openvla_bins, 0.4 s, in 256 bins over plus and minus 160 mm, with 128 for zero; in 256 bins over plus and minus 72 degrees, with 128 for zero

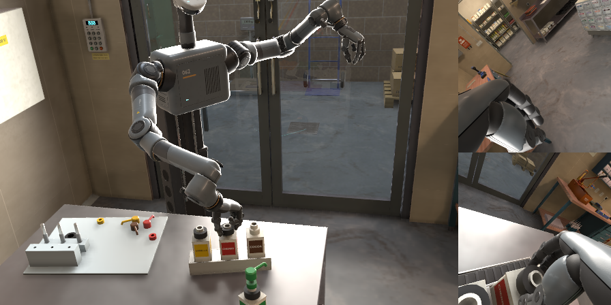R -6 243 1524, 7 90 44, 74 -34 58, 40, tips 17 17 124, 26 74 125, 6 73 125, -13 40 67. L 500 -377 1919, 7 90 44, -87 -16 46, 5, tips 17 -36 124, 24 -57 125, 6 -57 125, -13 -40 67. Base. Camera 1906, -7 -90 -43

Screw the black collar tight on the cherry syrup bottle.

127 130 128 133 187 157 57 130 152 122 127 117 126 128 121 125 128 128 126 128 128 128 128 128 128 13 128 128 128 128 128 128 128 128 128 128 128 128 128 128 128
